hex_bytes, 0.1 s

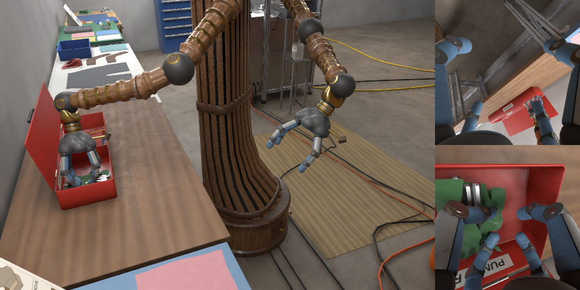R -504 690 946, 14 92 -36, -44 -27 -86, 54, tips 0 -38 178, 35 0 178, 0 36 178, -36 0 178. L 232 608 959, -57 81 -15, 28 2 -96, 160, tips 0 89 179, 90 0 179, 0 -90 179, -90 0 179. Base. Camera 1599, -2 51 86, 100 3 0

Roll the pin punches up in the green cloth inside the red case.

7F77F28237F2810802B168008008008008008008008008008008008008008008008008008002F1800800800800800800800800800800800800800800800
